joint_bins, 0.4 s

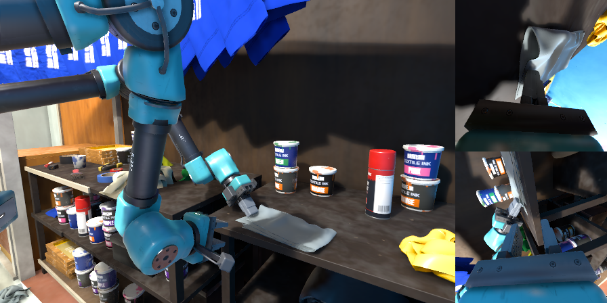R joints -12 70 120 -10 -74 -111, 619 -12 720, 82 48 -30, -26 -15 -95, 36. L joints 6 67 89 -112 -27 -51, 759 75 718, 24 -68 -69, 25 -64 72, 0. Camera 437 -517 999, 38 91 -14, 92 -39 -2

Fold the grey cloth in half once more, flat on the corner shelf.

128 128 128 128 128 128 98 126 126 136 147 131 115 0
